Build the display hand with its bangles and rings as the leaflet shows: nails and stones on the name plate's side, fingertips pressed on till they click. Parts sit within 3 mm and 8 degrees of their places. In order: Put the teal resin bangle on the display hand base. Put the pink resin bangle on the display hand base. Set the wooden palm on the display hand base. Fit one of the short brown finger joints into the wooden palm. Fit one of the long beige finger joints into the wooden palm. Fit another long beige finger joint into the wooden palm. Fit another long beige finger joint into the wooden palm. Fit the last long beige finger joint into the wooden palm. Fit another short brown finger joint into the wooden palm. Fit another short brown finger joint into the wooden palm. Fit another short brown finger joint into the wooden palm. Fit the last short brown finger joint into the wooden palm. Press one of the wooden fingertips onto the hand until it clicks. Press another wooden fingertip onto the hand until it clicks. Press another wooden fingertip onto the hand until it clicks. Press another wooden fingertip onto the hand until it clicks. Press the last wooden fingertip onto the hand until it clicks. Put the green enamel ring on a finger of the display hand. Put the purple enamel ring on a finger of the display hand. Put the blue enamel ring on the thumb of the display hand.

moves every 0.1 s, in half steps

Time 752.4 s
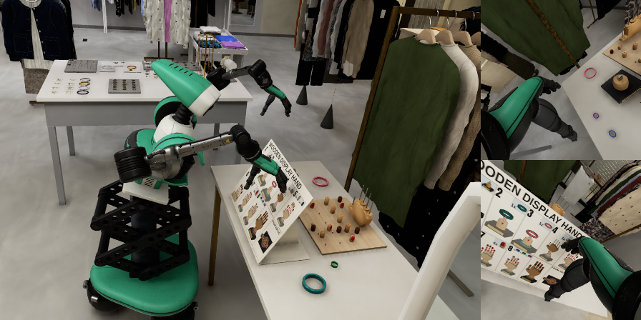C529 R539678525501600500599499517096t515488623i521606624m504606625r487607622l472604602e437653499 L556665655499600500401499484096t515512623i521394624m504394625r487393622l472396602e489650717

hold
R498496500 L498496500
R498490500e501498494 L498490500e504498497
R498482500e502494489 L498480498e506496497
R498472498500500498500e502484486 L496472499500500498500e503488495
R496468499e502474486 L496466499e499480496
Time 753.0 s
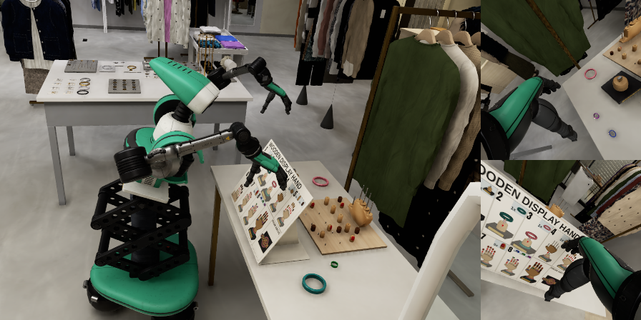C529 R539675525501600500599499517096t515488623i521606624m504606625r487607622l472604602e438651497 L556661655499600500401499484096t515512623i521394624m504394625r487393622l472396602e490649716

R496460499e501464484 L496458501e497468494
R498456500e503456483 L498454500e494462491
R500448500e506454485 L498448500e494458491
R500442500e508456485 L500444500e496458486
R500446500e506458487 L500448500e494458489
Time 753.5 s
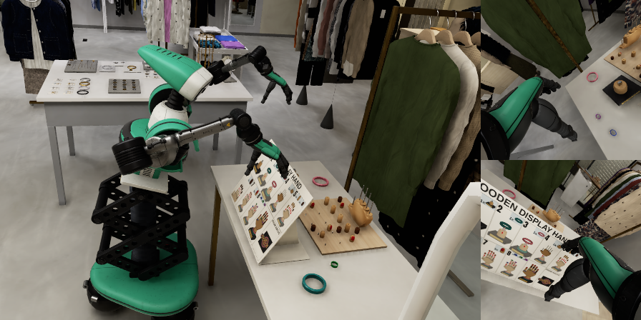C529 R539662525502600500599498517096t515488623i521606624m504606625r487607622l472604602e439641493 L555649655500600499401500484096t515512623i521394624m504394625r487393622l472396602e488640714

R500456500e502458488 L500456500e493460491
R498458500e500458490 L498460500e491460493
R498458500e500460490 L500458500e491460493
R500456500500500498500e502460489 L500456500e493460491
R500456500e502458489 L500456500e493458491
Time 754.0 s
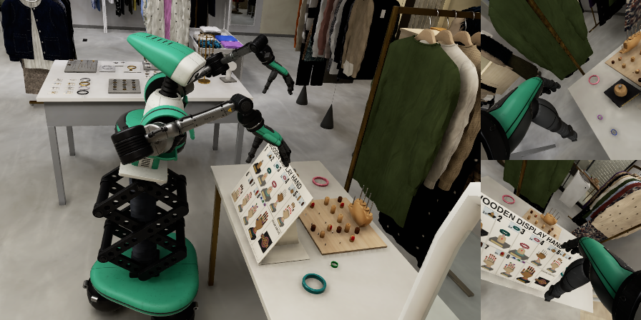C529 R538651525502600500599498517096t515488623i521606624m504606625r487607622l472604602e440631490 L555637655500600499401500484096t515512623i521394624m504394625r487393622l472396602e486630712

R500454500e503456491 L500454500502500498500e491456491
R500458500e505458491 L500458500e491458493
R500456500e505458491 L500456500e493458491
R500452500e505456491 L500452500e493454491
R500450500e505456493 L500452500e493454491
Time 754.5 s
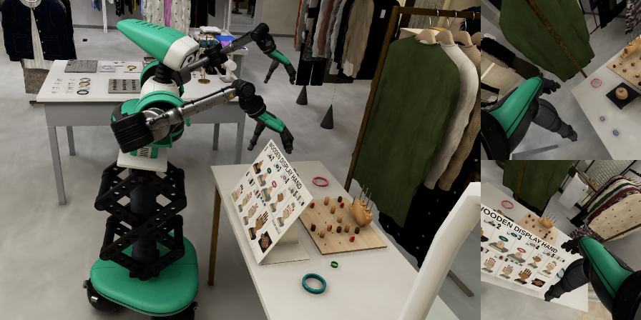C529 R539639525502600500599498517096t515488623i521606624m504606625r487607622l472604602e441620488 L555626655501600500401501484096t515512623i521394624m504394625r487393622l472396602e484619710

R500454502e507458493 L500454500500500500500e493456491
R500454502e507460495 L500454500e494458491
R502458500e505462495 L500458502e493460493
R500460500e505464495 L500462502e493462493
R500456500e505464495 L500458500e495460493
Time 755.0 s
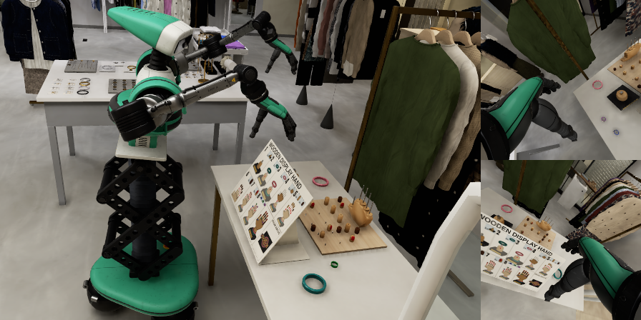C529 R539629525502600500599498517096t515488623i521606624m504606625r487607622l472604602e442610487 L555615655500600500401500484096t515512623i521394624m504394625r487393622l472396602e482608708

R500454500500500500500e505462495 L500454500500500500500e496458490
R500456500e505460495 L500456500e495458493
R500454500e508460497 L500454500e496456490
R500454500e508462497 L502454500500500500500e497458492
R500454500e508460497 L502456500e497458492
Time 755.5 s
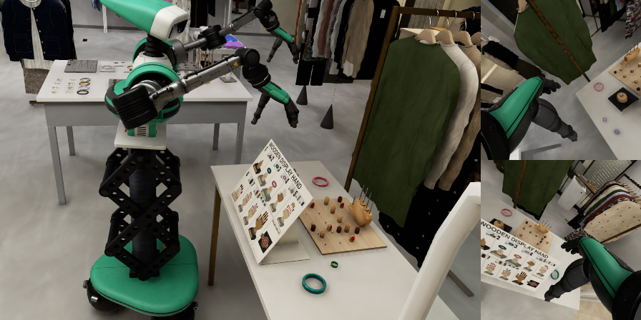C529 R539617525502600500599498516096t515488623i521606624m504606625r487607622l472604602e444601485 L556603655500600500401500484096t515512623i521394624m504394625r487393622l472396602e481598706

R500454502e506458497 L500456500e497458492
R502452502e508458499 L500452500e497458492
R500456500e506462499 L500456502e499462492
R500462500500500502500e504464499 L500462502e499464494
R500464500e504466499 L500468500e499468496
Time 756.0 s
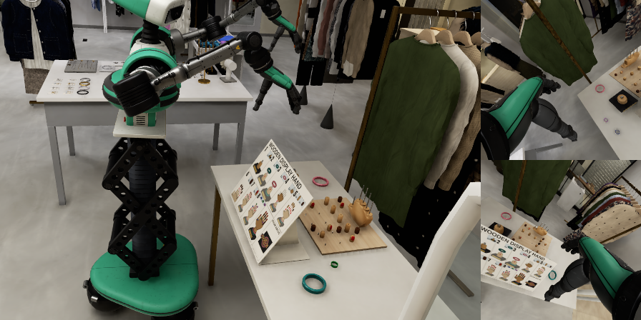C529 R539606525502600500599498516096t515488623i521606624m504606625r487607622l472604602e445591485 L556593655500600500401500484096t515512623i521394624m504394625r487393622l472396602e481588704

R502464500e506468499 L500466500e501468494
R500464500e502468498 L500464500e501468494
R500464500e502466498 L500462500e501468494
R500460502e504464499 L500460500500500502500e503466493
R500458502e504462499 L500458500e503464493
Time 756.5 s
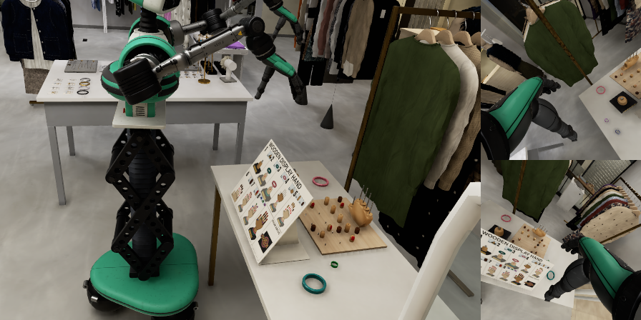C529 R539597525501600500599499516096t515488623i521606624m504606625r487607622l472604602e446583485 L556584655500600500401500484096t515512623i521394624m504394625r487393622l472396602e481580703

R500456500e502458500 L502458500e503464493
R500460500e500456500 L502462500e503468495
R502466500e496452499 L500466500e502472498
R500474502e494458499 L500474500e502480500
R500482500e496470501 L500482500e504490497
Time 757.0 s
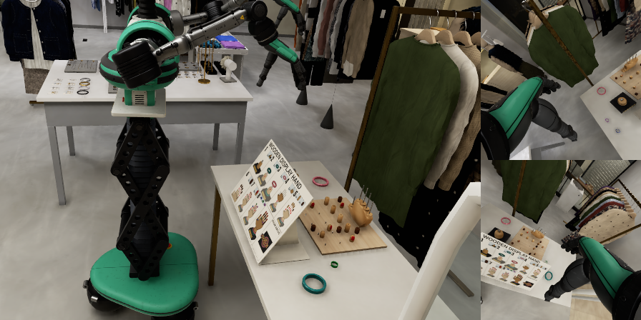C529 R540588525501600500599499516096t515488623i521606624m504606625r487607622l472604602e446572484 L556574655499600500401499484096t515512623i521394624m504394625r487393622l472396602e482572702

R500490500e498486500 L500492500e503502495
Le503506495
hold
hold
hold
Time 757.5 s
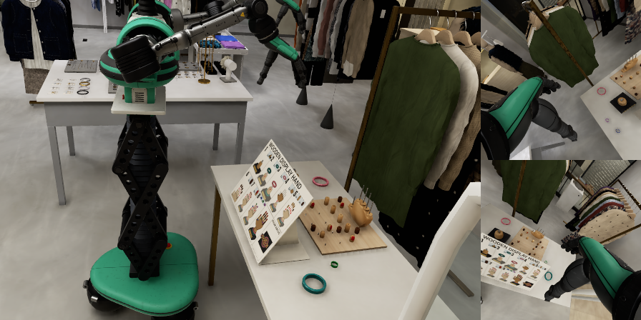C529 R540587525501600500599499516096t515488623i521606624m504606625r487607622l472604602e445570485 L556574655499600500401499484096t515512623i521394624m504394625r487393622l472396602e482572701

hold
B499497497
B496491492
B493483485
B490475478
B488468472
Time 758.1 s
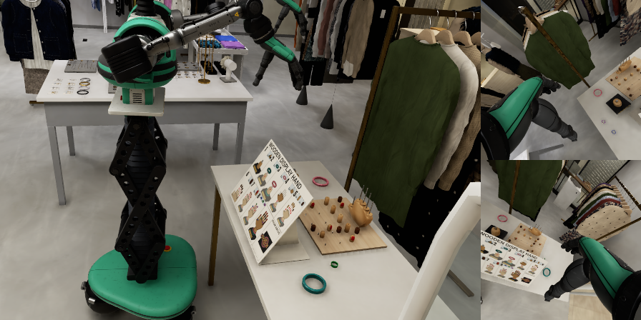C529 R535586516501600500599499513096t515488623i521606624m504606625r487607622l472604602e439570478 L557574646499600499401499488096t515512623i521394624m504394625r487393622l472396602e484572693

B485463467
B483460464
B482458462
B482458462
B483459462
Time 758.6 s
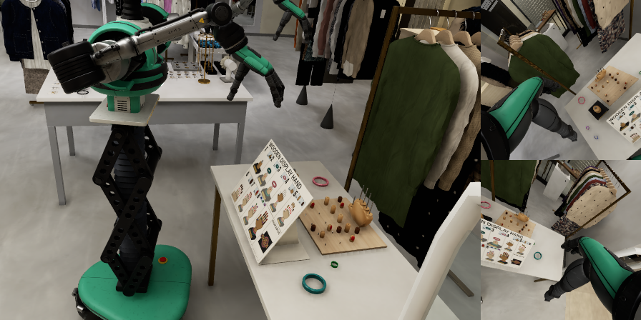C529 R517587481501600500600499500096t515488623i521606624m504606625r487607622l472604602e417570456 L554573607499600500400499500096t515512623i521394624m504394625r487393622l472396602e489572664

B484462465
B486466469
B488472475
B491479481
B495487488
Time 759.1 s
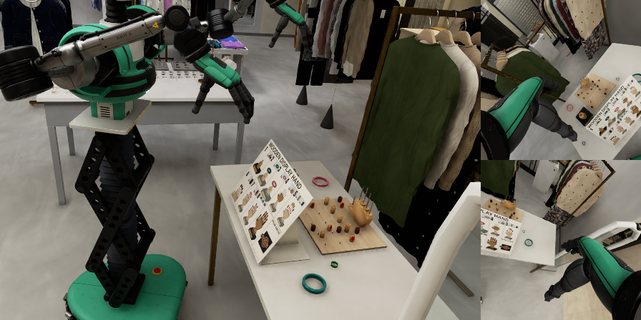C529 R499587455501600501600499490096t515488623i521606624m504606625r487607622l472604602e397570441 L548573576499600501401499510096t515512623i521394624m504394625r487393622l472396602e489572641

B499494494
B504498493
B509498485
B516497474
B522495464
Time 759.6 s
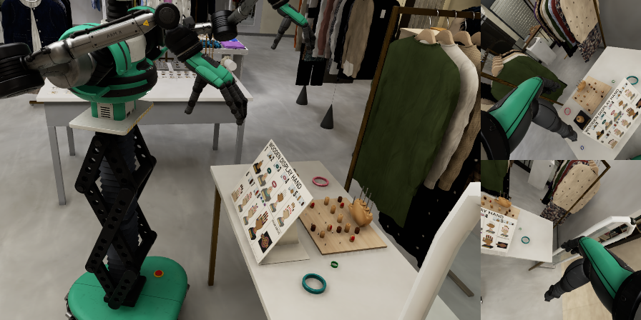C529 R496586451501600500599499486096t515488623i521606624m504606625r487607622l472604602e394570440 L551573570499600500401499515096t515512623i521394624m504394625r487393622l472396602e495572635

B528494455
B533492447
B537491440
B540489435
B542489431
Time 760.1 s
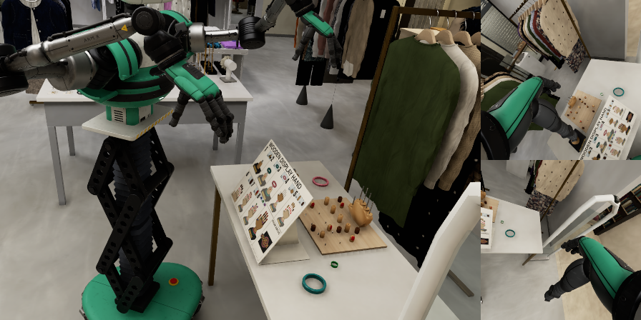C529 R489586429501600500595499467096t515488623i521606624m504606625r487607622l472604602e386570439 L566573536499600500406499533096t515512623i521394624m504394625r487393622l472396602e522572611

B543489429
B543489428
B543488429
B541489432
B538490437
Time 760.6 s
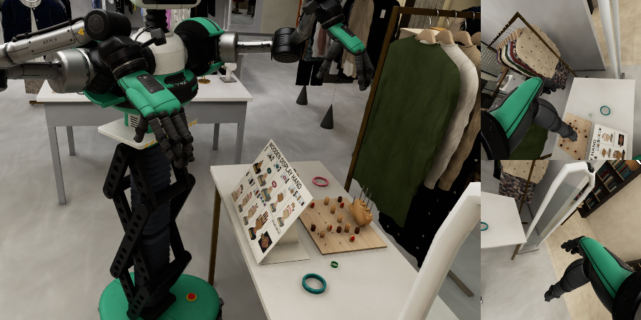C529 R473586405501600500584499445096t515488623i521606624m504606625r487607622l472604602e376570439 L574573490499600501416499555096t515512623i521394624m504394625r487393622l472396602e550572573

B535491443
B531492450
B526494458
B519496468
B513497478
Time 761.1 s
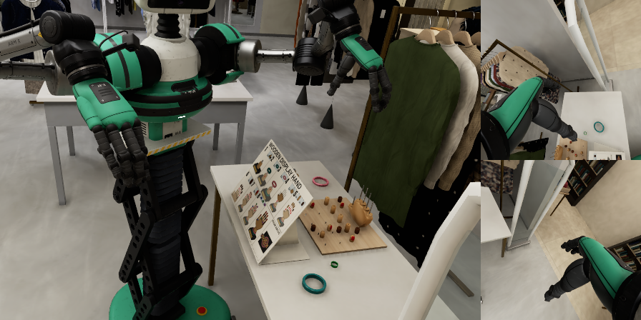C529 R460587391501600500574499432096t515488623i521606624m504606625r487607622l472604602e369570441 L573574458499600501427499568096t515512623i521394624m504394625r487393622l472396602e563572545

B507498489
hold
hold
hold
hold
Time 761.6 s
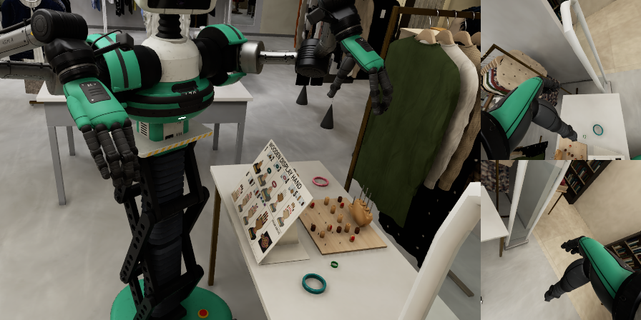C529 R457586390501600499572499431096t515488623i521606624m504606625r487607622l472604602e369570441 L572573455500600501428499569096t515512623i521394624m504394625r487393622l472396602e564572541

hold
hold
hold
hold
hold
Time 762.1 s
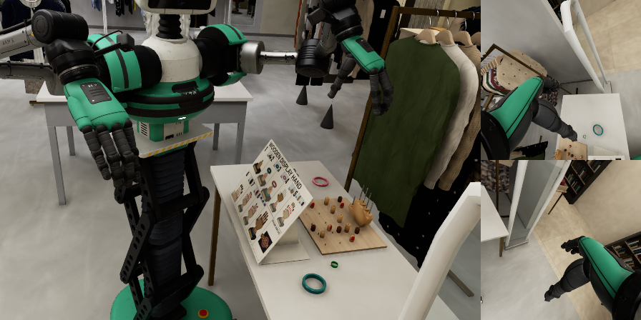C529 R458586390501600499572499431096t515488623i521606624m504606625r487607622l472604602e369570441 L572573455499600501428499569096t515512623i521394624m504394625r487393622l472396602e564572541

E510505
E533516
E566532
E600549
E629563
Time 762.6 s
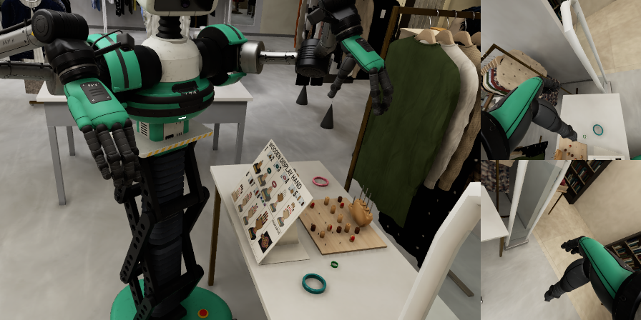C529 R458586390501600499572499431096t515488623i521606624m504606625r487607622l472604602e369570441 L572573455499600501428499569096t515512623i521394624m504394625r487393622l472396602e564572541

E648572
E655576
E649573
E631564
E603550
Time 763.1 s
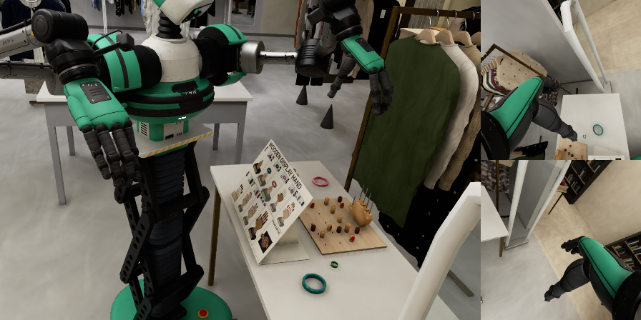C529 R457586390501600499572499431096t515488623i521606624m504606625r487607622l472604602e369570441 L572573455500600501428499569096t515512623i521394624m504394625r487393622l472396602e564572541

E566532
hold
hold
hold
hold
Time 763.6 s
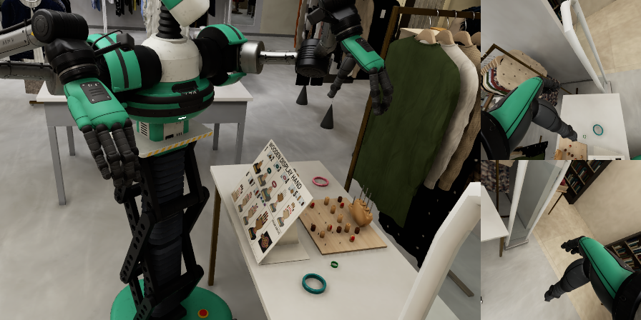C529 R457586390501600499572499431096t515488623i521606624m504606625r487607622l472604602e369570441 L572573455500600501428499569096t515512623i521394624m504394625r487393622l472396602e564572541

hold
hold
L502524504500496500500t500499500i500501500m500502500r500502500l500501501
L503550508500494500500t500496501i500505501m500505500r500505500l500503502
L507580513500490500500t500495501i500506501m500505500r500505500
L509596513500486500500t500494501i500505501m500505500r500505500l500503501
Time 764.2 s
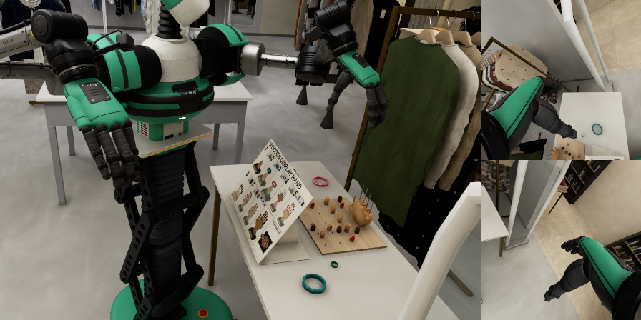C529 R457586390501600499572499431096t515488623i521606624m504606625r487607622l472604602e369570441 L573584456500600500424500565093t515508624i521400625m504399625r488398622l472398604e566578544

L509610515500484500500t500494501m500501500l500503502
L508612517500484500500t500488502i500506501m500502500r500502500l500502501
L506610517500484500500t500498500i500501500m500501500l500499500e507550533
L506610517500484502500t500503499m500502500l500501500e505546535
L507610515500484502500i500497499e501544528
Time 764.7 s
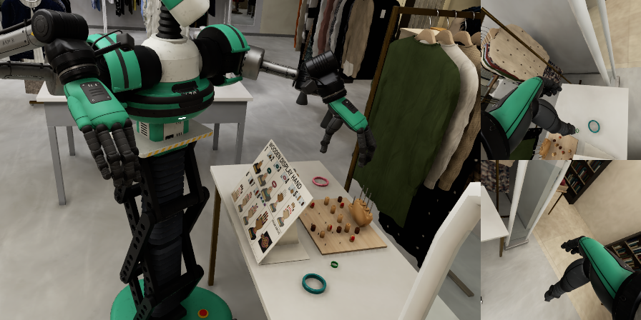C529 R457586390501600499572499431096t515488623i521606624m504606625r487607622l472604602e369570441 L575612460499600500416499554086t515503625i521403626m504401625r488401622l472401605e568591552

L508612517502486500500
L508612517500486500500
L508612517500484500500l500499500
L508610517500484500500
L508610517500484500500
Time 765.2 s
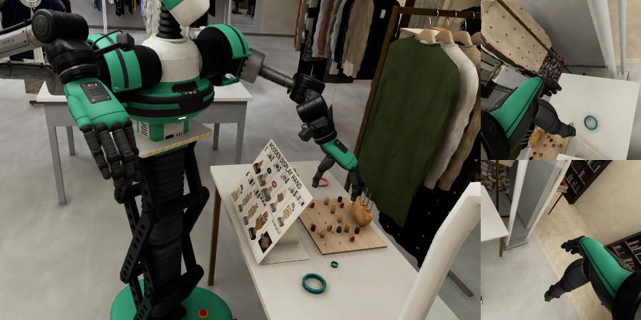C529 R458586390501600499572499431096t515488623i521606624m504606625r487607622l472604602e369570441 L577640464499600501409499542088t515505624i521401625m504402625r488401622l472401605e567603558

L508610517500484500500e491536515
L506610517500484500500e489534511
L509610515500484500500e487536507
L509610515500484500500e484540504
L506610517500486500500e482540502
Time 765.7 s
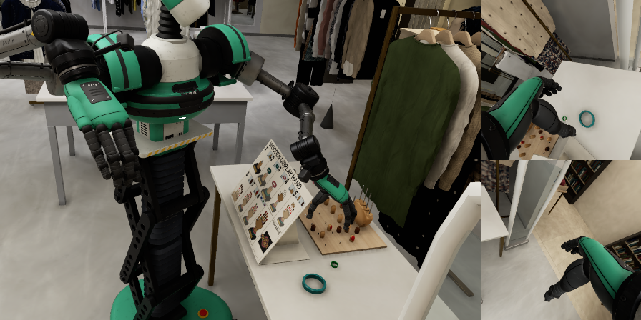C529 R457586390501600499572499431096t515488623i521606624m504606625r487607622l472604602e369570441 L579668468498600501404498529088t515505624i521401625m504402625r488401622l472401605e564613561

L506610517500486498500e482536500
L508610517500484498500
L508610517498484500500
L508608517498484500500
L506610517500484500500
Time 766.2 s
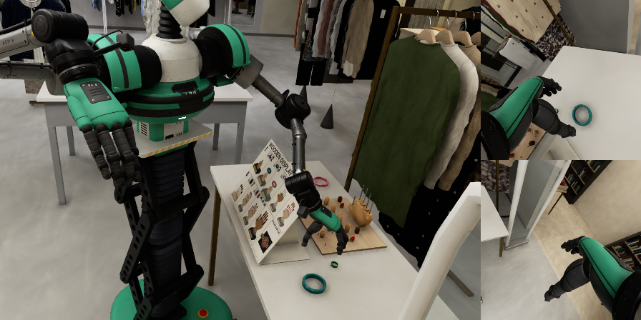C529 R457586390501600499572499431096t515488623i521606624m504606625r487607622l472604602e369570441 L581696472498600500401498516088t515505624i521401625m504402625r488401622l472401605e558623559

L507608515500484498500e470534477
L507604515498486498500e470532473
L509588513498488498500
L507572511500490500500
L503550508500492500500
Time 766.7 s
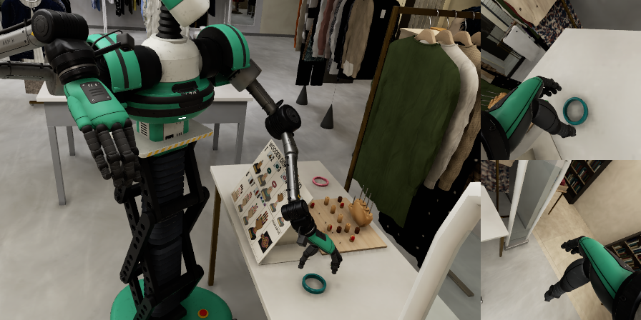C529 R457586390501600499572499431096t515488623i521606624m504606625r487607622l472604602e369570441 L583719475498600500400498505088t515505624i521401625m504402625r488401622l472401605e551631553

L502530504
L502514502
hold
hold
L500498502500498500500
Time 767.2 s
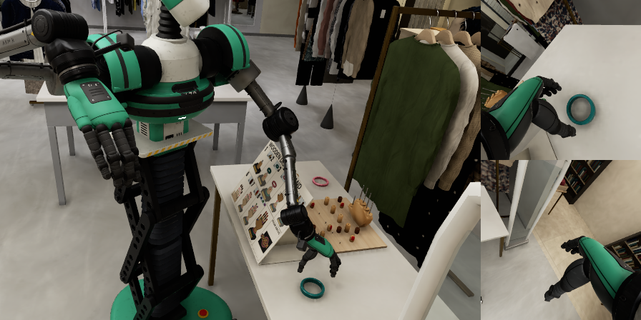C529 R457586390501600499572499431096t515488623i521606624m504606625r487607622l472604602e369570441 L583722476498600500400498504088t515505624i521401625m504402625r488401622l472401605e549632551

hold
hold
hold
L495500487500508500500
L492500475500516500500
L489498467500522500500
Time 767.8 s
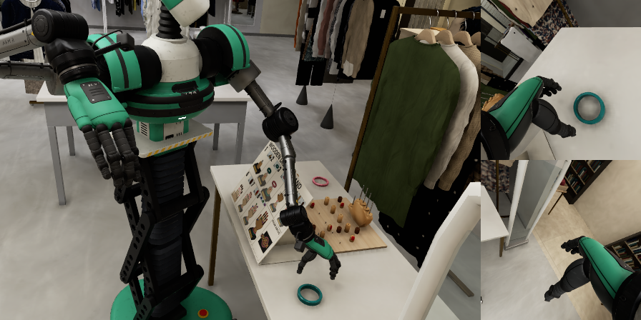C529 R457586390501600499572499431096t515488623i521606624m504606625r487607622l472604602e369570441 L582722473498600500400498510088t515505624i521401625m504402625r488401622l472401605e548632550

L489498469500522500500
L490500477500518500500
L493500485498510500500
L497500494498504500500
hold
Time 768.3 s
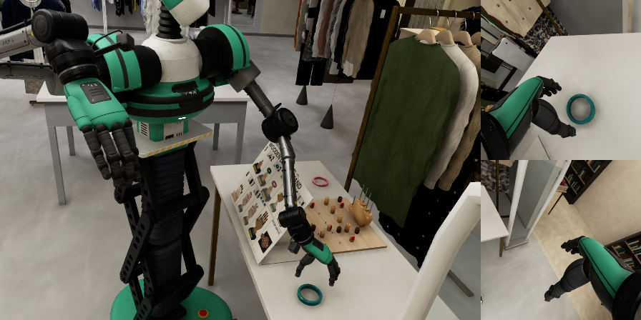C529 R457586390501600499572499431096t515488623i521606624m504606625r487607622l472604602e369570441 L580722469498600500402498520088t515505624i521401625m504402625r488401622l472401605e548632549

hold
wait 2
L497514492500510500500
L492528483502518500500
L488540477502524500500
L488540477500522500500
